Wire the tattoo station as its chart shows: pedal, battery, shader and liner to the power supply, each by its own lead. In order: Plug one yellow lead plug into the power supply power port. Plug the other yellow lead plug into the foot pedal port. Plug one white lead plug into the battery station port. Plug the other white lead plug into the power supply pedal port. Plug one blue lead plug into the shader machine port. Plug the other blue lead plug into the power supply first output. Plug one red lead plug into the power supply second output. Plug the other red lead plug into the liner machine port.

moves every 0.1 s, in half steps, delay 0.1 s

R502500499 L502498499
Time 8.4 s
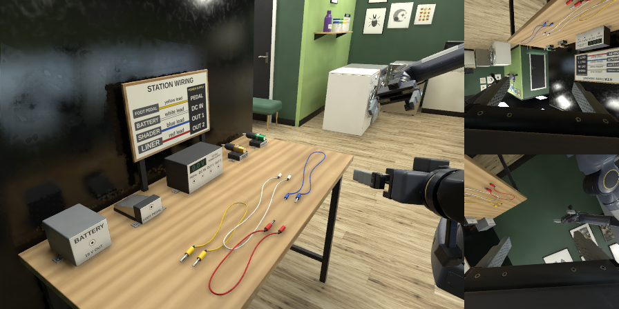C524 R623561475445531422569464437110e710507478 L573567371494533594401489497110e646513323

B503500501
B511500504
B523501507
R496500505 B534501510
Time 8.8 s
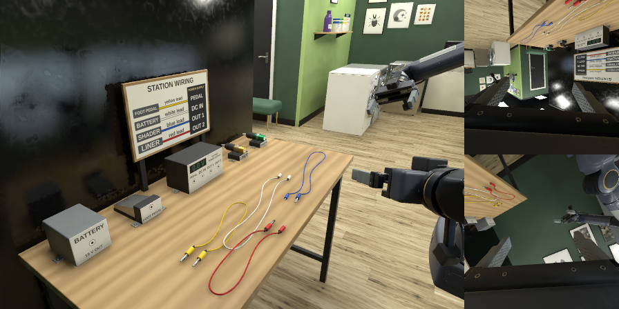C524 R621561476446531422570464438110e708507480 L571567372493533594401488497110e645513324

L496502505 B543502514
B551502517
B559503519
B562503520
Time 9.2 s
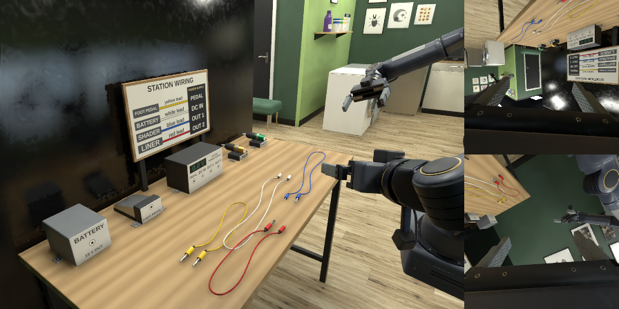C524 R599561489450531419573464441110e685507498 L555567382488533594401489492110e630513338

B565503521
B567503521
B563503520
B560503520
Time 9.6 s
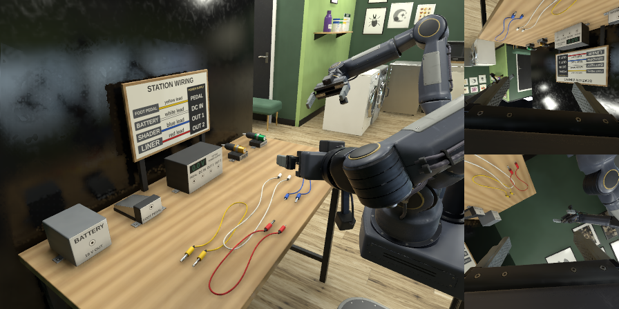C524 R575561501455531416576464446110e664507512 L536568392483533593402489486110e617513350

B555502518
B548502515
B539501512
B529501510
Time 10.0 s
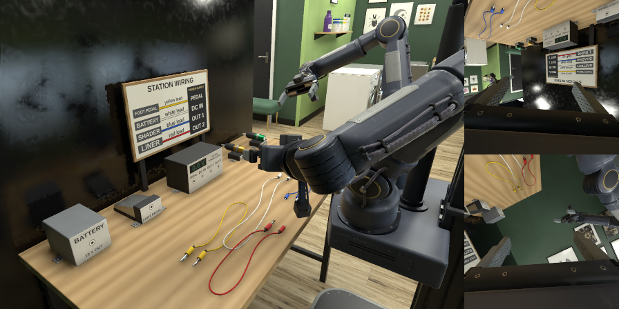C524 R553561510459531414578464450110e640507527 L520568400479533592402489481110e602513362

B518501506
L504498498
hold
hold
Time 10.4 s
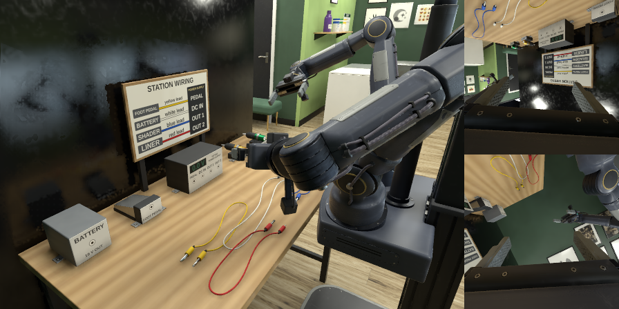C524 R547561512460531414579464451110e632506531 L515567401477533592403489480110e596513367

hold
hold
hold
hold
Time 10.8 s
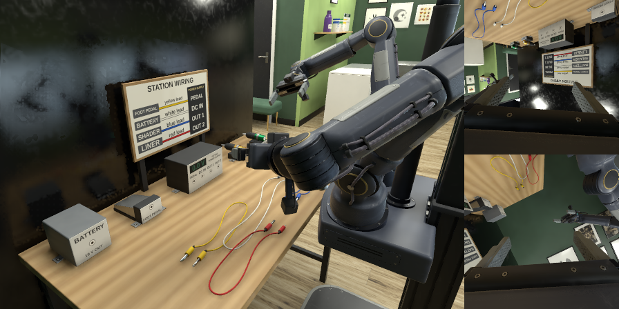C524 R546561512460531414579464451110e631507532 L515567401477533592403489480110e596512367

L492520506488502497460
L479544512473504492460
L462570519453508488460
L452590521439510485500
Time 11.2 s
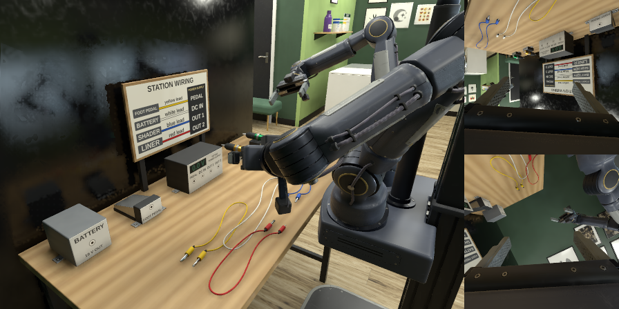C524 R547561512460531414579464451110e632507531 L512574403481546587402490484105e592510369

L446598522433512488460
L446596522431514491460
L445596520428516495460
L443590519429518498460
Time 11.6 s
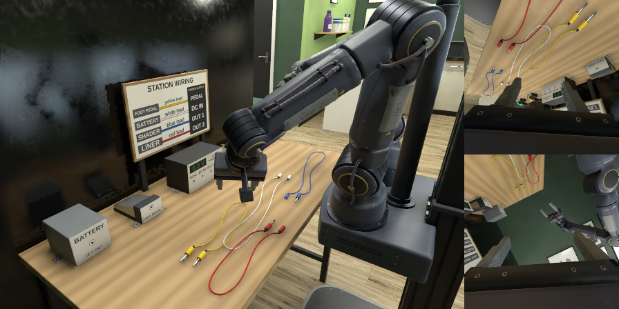C524 R546561512460531414579464451110e632507531 L500595408494584554400494499070e572504381

L440586518429522503460
L438584518428524505461e399508603
L438578518430526509500e404516630
L438572518431530513500
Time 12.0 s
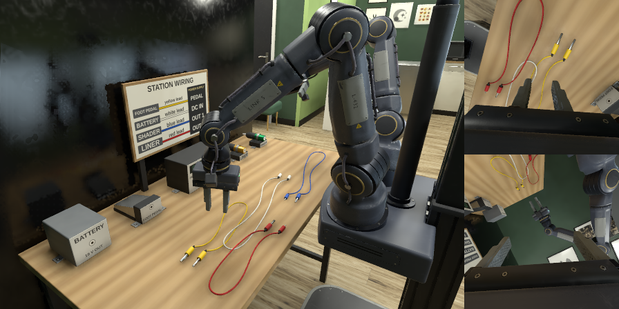C524 R546561512460531414579464451110e632507531 L487615412497600505402496519030e550504398

L442560517439530516500
L448550516447528514500
L464534512462520512500
L475522507474514509500
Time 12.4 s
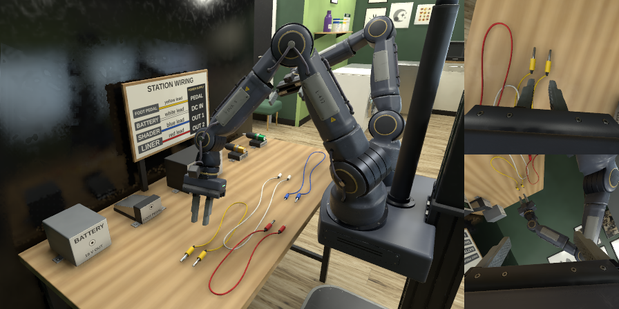C524 R546561512460531414579464451110e632506531 L475628417484592465409499541025e536512430

L487510501487508506500
L497502499
hold
hold
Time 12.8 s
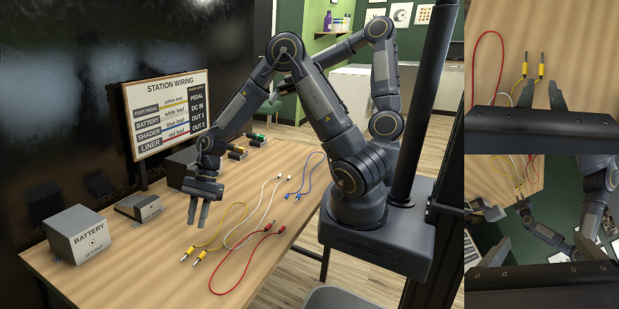C524 R547561512460531414579464451110e632506531 L473630417479589459411500545025e534517441

hold
hold
hold
L504498498
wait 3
L498516490500498500500
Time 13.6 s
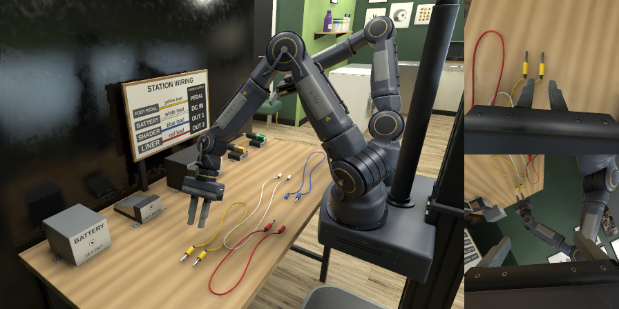C524 R547561512460531414579464451110e632506531 L473630417479589459411500545025e534517441

L492538482
L489556474500498500500
L487562471
L491550474
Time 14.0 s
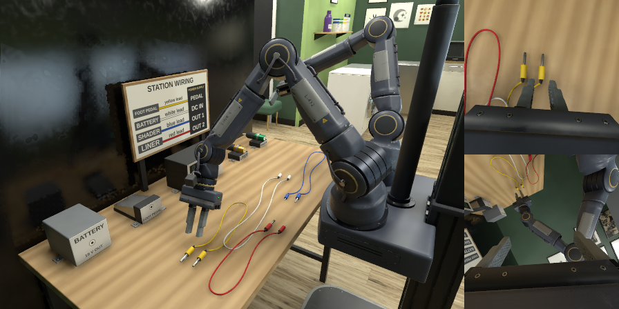C524 R547561512460531414579464451110e632506531 L471637414480589458410500544025e529522443

L495534483
L499516492
hold
hold
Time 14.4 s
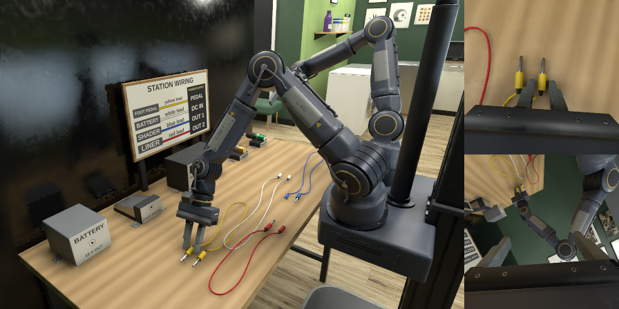C524 R547561512460531414579464451110e632506531 L469645410480589458410500544025e523528444

L502498499500500500476
hold
hold
hold
hold
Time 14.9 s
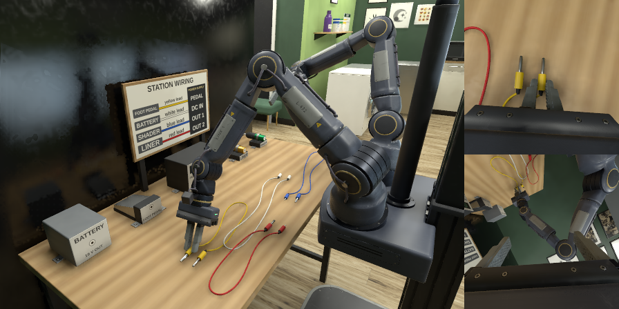C524 R547561512460531414579464451110e632506531 L469645410480589458410500544013e523528444

hold
L502496499
L503484503
L505470507
L507454510
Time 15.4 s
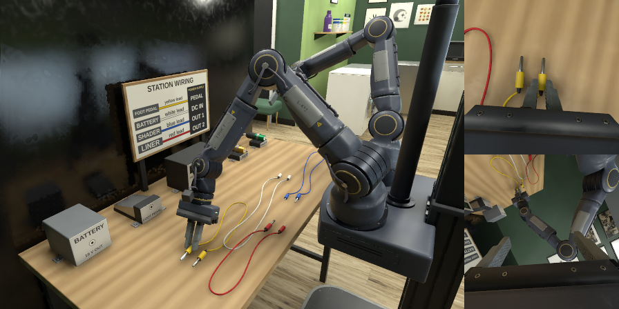C524 R546561512460531414579464451110e632506531 L470642411480589458410500544013e525525444

L507448512
L507456510
L505470507
L503486503
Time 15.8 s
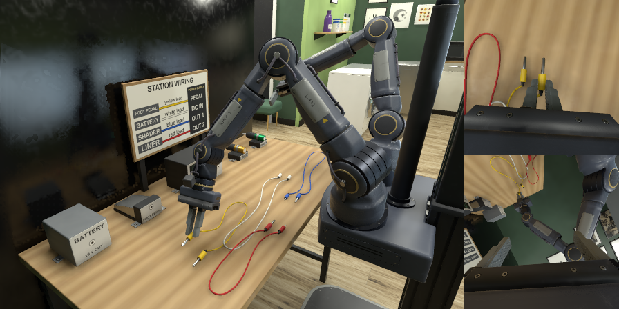C524 R547561512460531414579464451110e632506531 L471634413480589459410500544013e530520442

hold
hold
L502492514500510500500
L503482531500524500500
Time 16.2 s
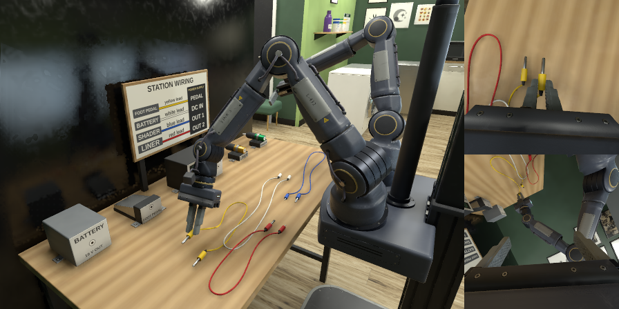C524 R546561512460531414579464451110e632506531 L471632415479589459411500546013e532519441

L506474552500538500500
L508470568500548500500
L510472577500556500500
L509480579500558500500
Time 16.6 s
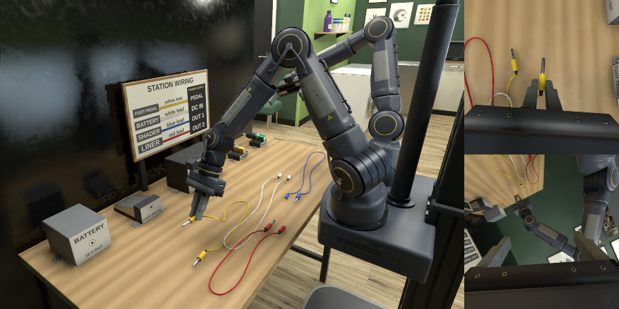C524 R547561512460531414579464451110e632506531 L472627426468589467428500570013e538514441

L509488579500556500500
L509494579500556500500e514488487
L511498580502558499500
L510500578502556499500
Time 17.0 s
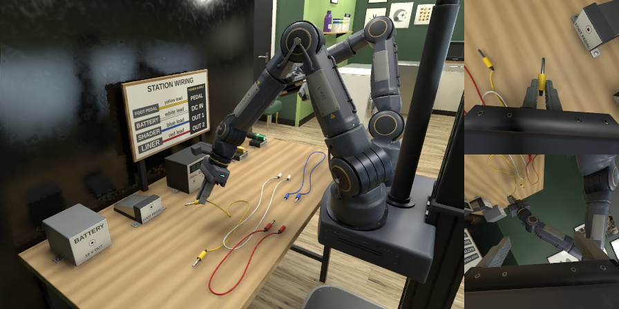C524 R547561512460531414579464451110e632506531 L474625444457589483465501593013e544511439

L511498580503556501500
L514500581500558500500
L514502581500560500500
L513506579502556499500
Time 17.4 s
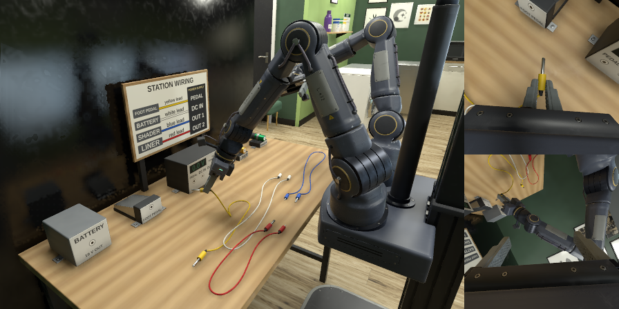C524 R547561512460531414579464451110e632507531 L477625462454589503507501600013e544510437

L514510581502558499500
L512516576500554500500
L499528568502542499500
L486538557502530499500
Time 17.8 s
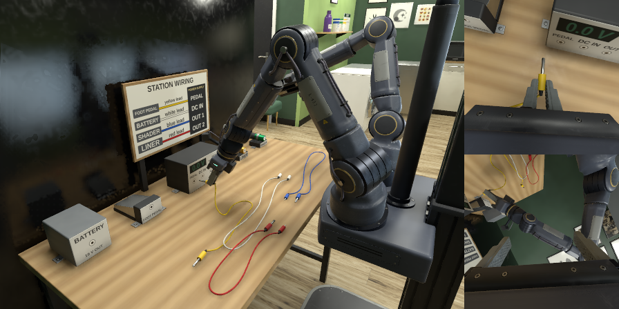C524 R547561512460531414579464451110e632506531 L479629479459589521546501589013e537512434

L479536536500516500500
L483524516
L492512506
L498502501503500501500
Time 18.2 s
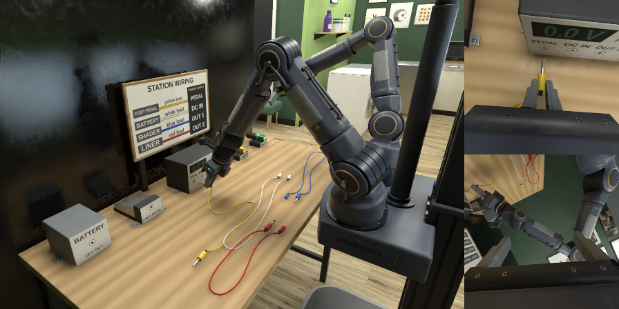C524 R547561512460531414579464451110e632506531 L475636486462589525555500583013e529519437

hold
L501498497500500500500
hold
hold
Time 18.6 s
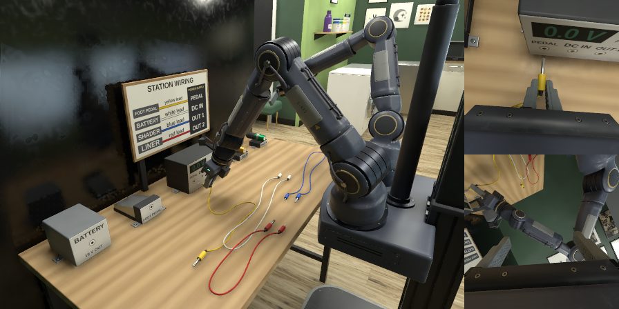C524 R547561512460531414579464451110e632506531 L475636486462589526556500583013e529520438

L491500504
L483502510
L483502510
L485500511
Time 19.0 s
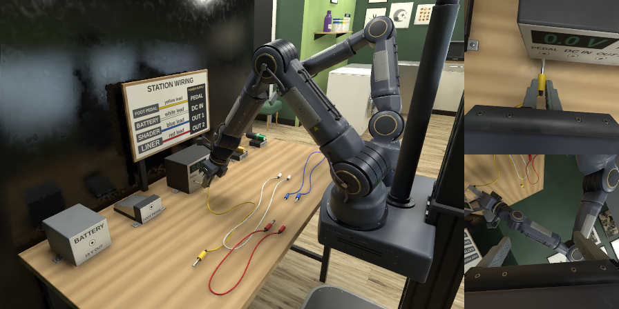C524 R547561512460531414579464451110e632506531 L473636488462589525556500583013e527521438

L486498508
L488498507
hold
hold
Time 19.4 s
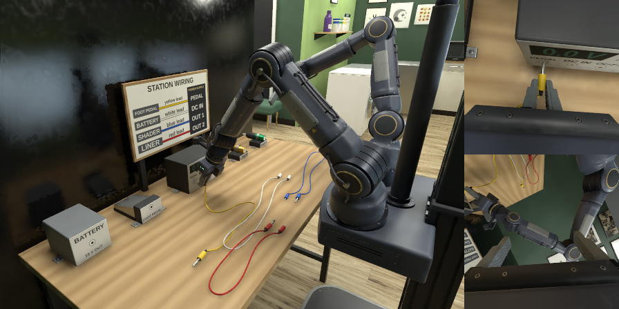C524 R547561512460531414579464451110e632506531 L470636490462589526555500583013e524523437

hold
L500496500
L498494501
L492494506
L484496509
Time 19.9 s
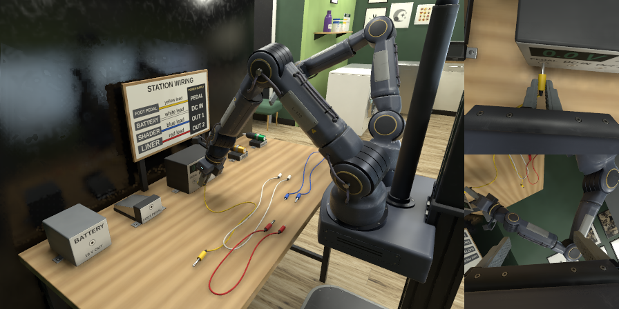C524 R547561512460531414579464451110e632506531 L469636490462589525555500583013e524523437

L478496514
L476498515
L474496516
L474496516
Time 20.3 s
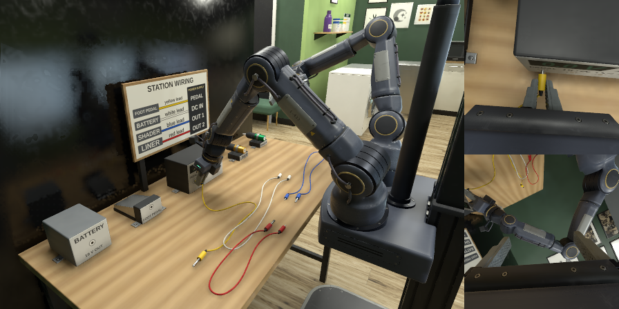C524 R547561512460531414579464451110e632506531 L466636492463590524555500583013e521525436

L483496510
L486496508
hold
hold
L496496502
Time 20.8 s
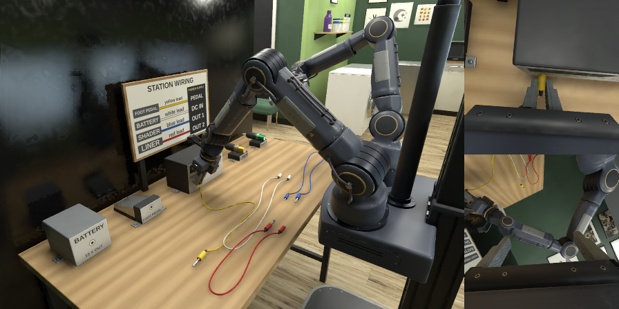C524 R547561512460531414579464451110e632507531 L465636493464590524556500583013e520527436

L503496497
L505496496
hold
hold
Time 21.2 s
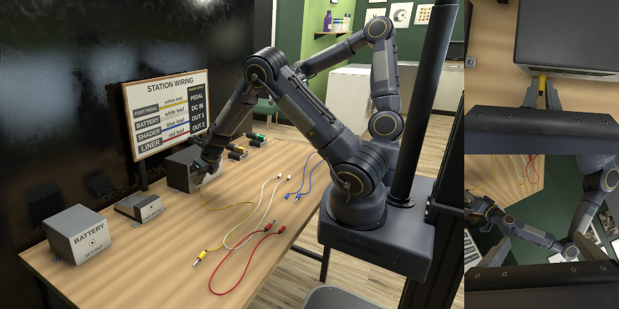C524 R546561513460531414579464451110e632507531 L465636493462589526556500583013e521526437

L502496499500500500510
L502496499500500500512
L500498500
hold
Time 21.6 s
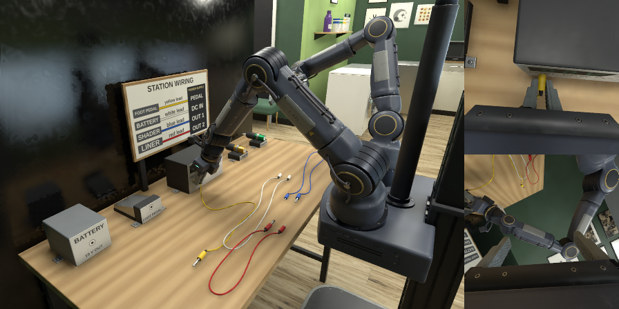C524 R547561512460531414579464451110e632506531 L465636493462589525556500583013e521526437

hold
L503496497
L512480493
L521462484500498500500
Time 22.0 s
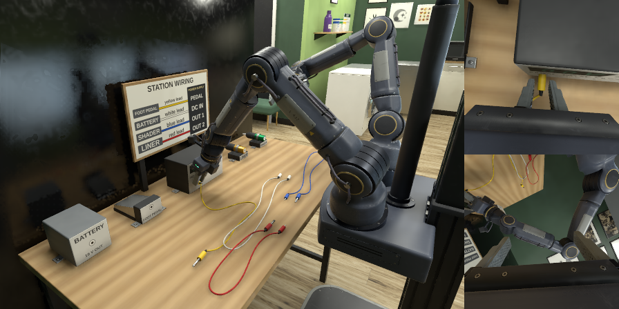C524 R547561512460531414579464451110e632506531 L465635493462589525556500583025e521526436

L529450461501486502500
L533450435500470500500e555448480
L530470419500456500500e555458496
L521490408500446500500
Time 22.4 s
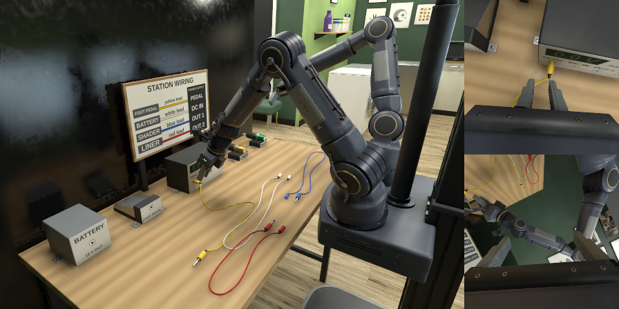C524 R547561512460531414579464451110e632506531 L471626483458589520542500591025e530517432

L515500406500442500500
L511500406500440500500
L510500408498440501500
L510500408497440499500
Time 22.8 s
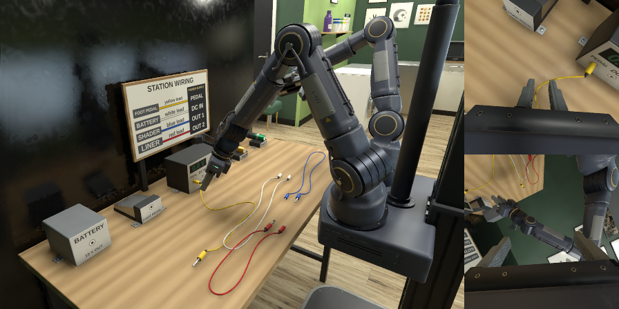C524 R547561512460531414579464451110e632507531 L474625463454589501500499600025e540511435

L512498409499440498500
L512498409500440500500
L515500410498442501500
L518504407498440501500
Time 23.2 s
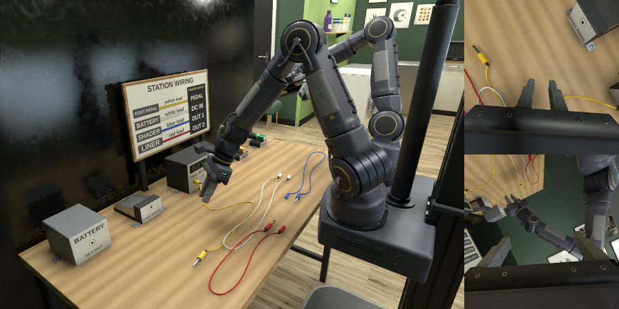C524 R547561512460531414579464451110e632507531 L476625443458589480457500590025e543510437

L518508407500440500500
L520510411500442500500
L519512415500446500500
L518514427500452500500
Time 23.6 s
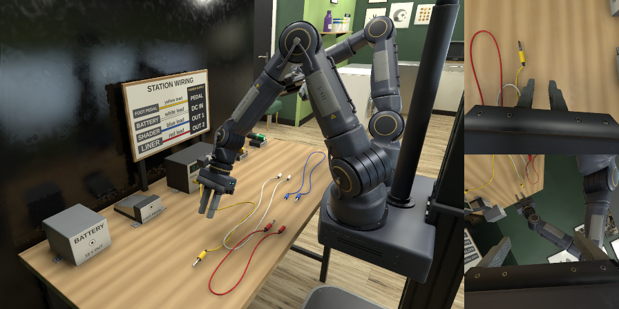C524 R547561512460531414579464451110e632507531 L479627424471589464423500563025e542511438

L513512444500464500500e476510495
L508508464498478501500e482508495
L504502483500490500500e492504497
Le498502501
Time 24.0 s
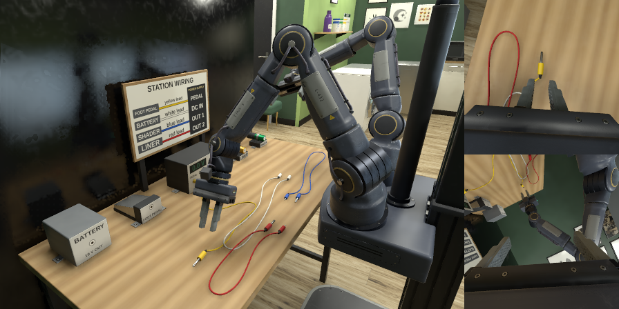C524 R547561512460531414579464451110e632506531 L481630413480589458410500543025e538513437

L502498499
hold
L501502497
L498518490
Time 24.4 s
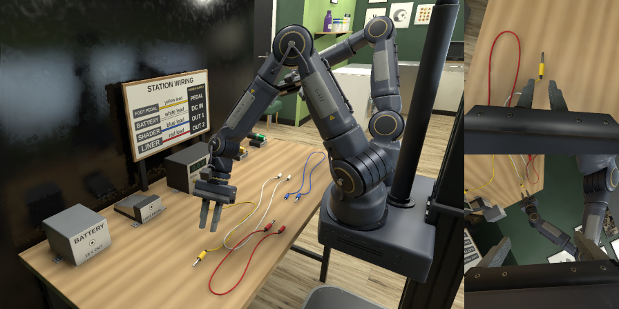C524 R547561512460531414579464451110e632506531 L481630413480589459410500543025e538513437

L495536483
L491554474
L488562468500500500500
L491552474
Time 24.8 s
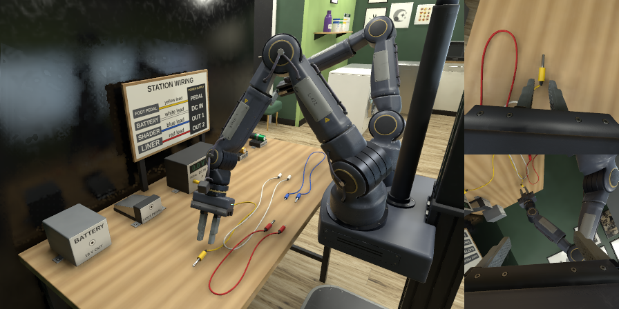C524 R547561512460531414579464451110e632506531 L479641408480589458410500543025e529521441

L495534483
L499514492
hold
hold
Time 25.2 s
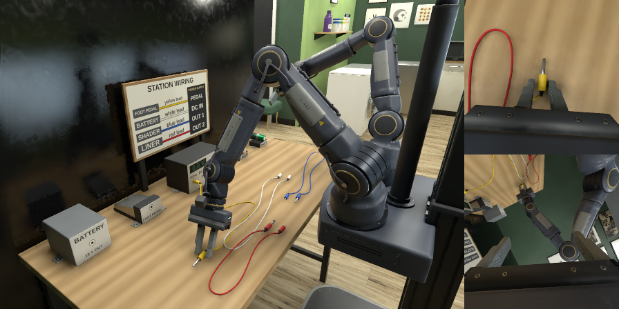C524 R547561512460531414579464451110e632506531 L478645406480589458410500543025e525524442

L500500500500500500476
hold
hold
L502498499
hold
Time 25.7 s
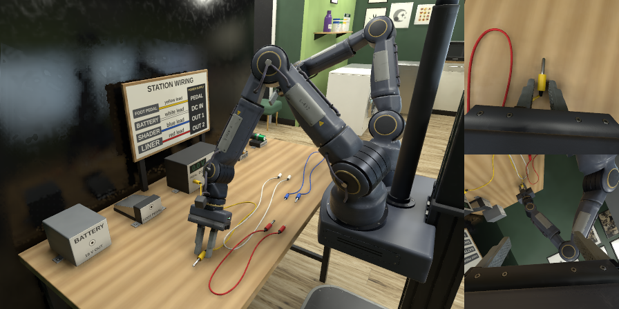C524 R547561512460531414579464451110e632506531 L478646406480589458410500543022e525525442

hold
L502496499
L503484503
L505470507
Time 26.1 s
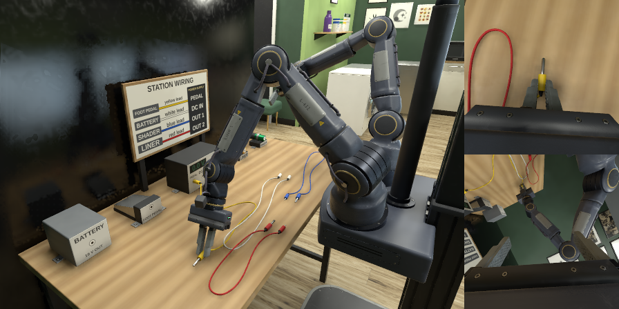C524 R547561512460531414579464451110e632506531 L478645406480589458410500543013e525524442

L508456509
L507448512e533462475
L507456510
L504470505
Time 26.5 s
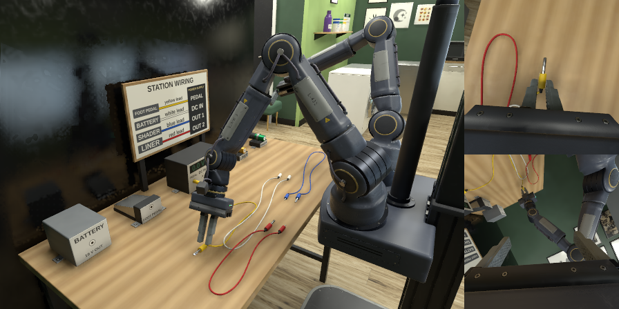C524 R547561512460531414579464451110e632506531 L479636408480589459410500543014e531518439

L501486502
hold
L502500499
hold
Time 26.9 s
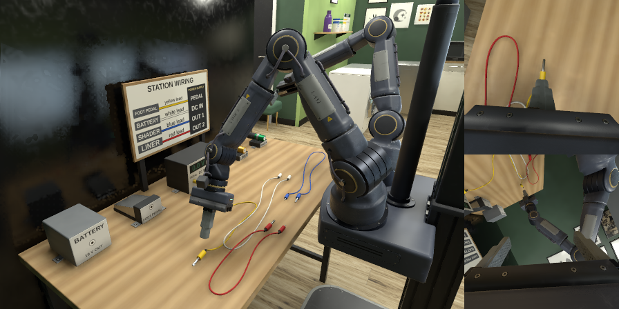C524 R547561512460531414579464451110e632506531 L480633409480589458410500543000e534515437

L503498501500500500524
L504492509
L506486519500502500500
L510484522
L510486517500502500500
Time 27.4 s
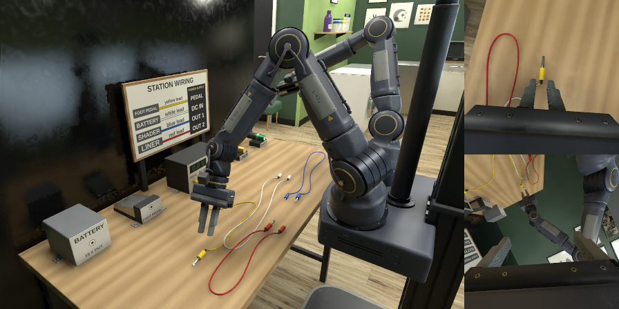C524 R547561512460531414579464451110e632506531 L480631412480589458410500544024e535514437

hold
L503496501
hold
hold
L496518491
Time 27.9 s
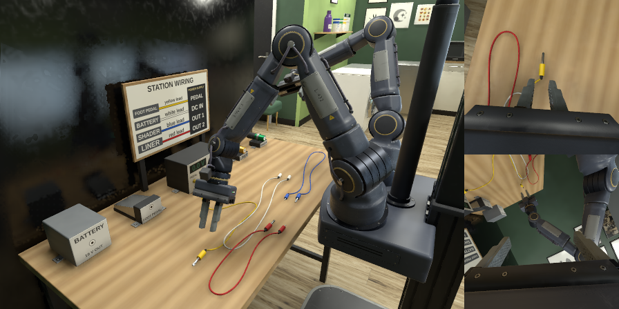C524 R547561512460531414579464451110e632506531 L481630414480589459410500544024e537513437

L492538482
L488556473
L486564469
L489554474
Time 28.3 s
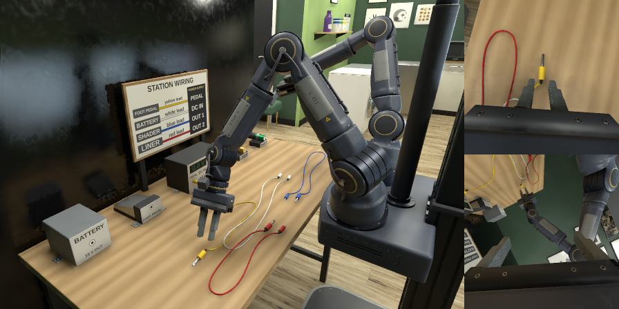C524 R547561512460531414579464451110e632506531 L480637410480589458410501544024e532518440

L495532483
L499514492
L501504497
hold
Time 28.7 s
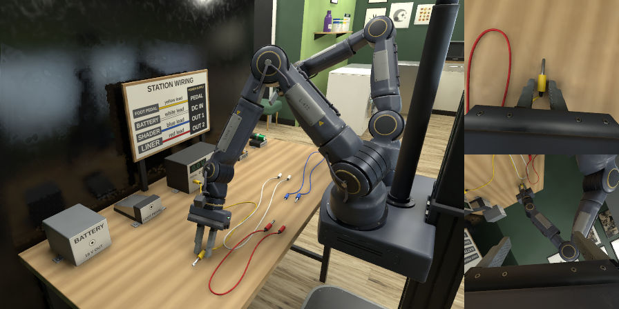C524 R547561512460531414579464451110e632506531 L478646406480589458410501544024e525525442

L502498499501502502476
hold
L502498499500500500500
hold
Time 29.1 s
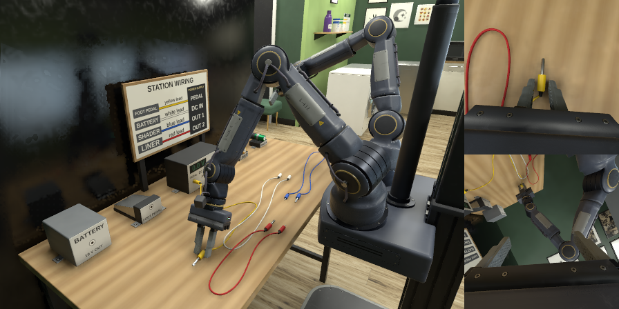C524 R547561512460531414579464451110e632506531 L478646406479589459411500545018e525525443

hold
hold
L502496499
L503484503
L505470507
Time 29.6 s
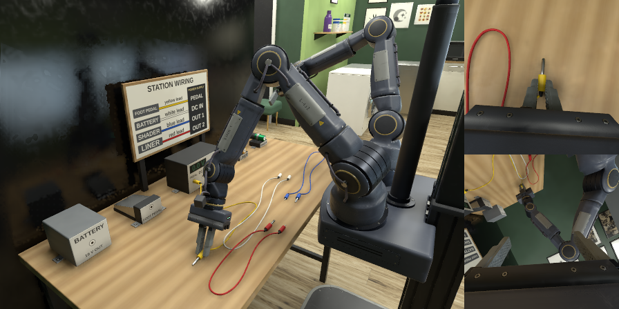C524 R547561512460531414579464451110e632506531 L478645406479589459411500545013e525524442

L507456510
L507448512
L506456508
L504472505
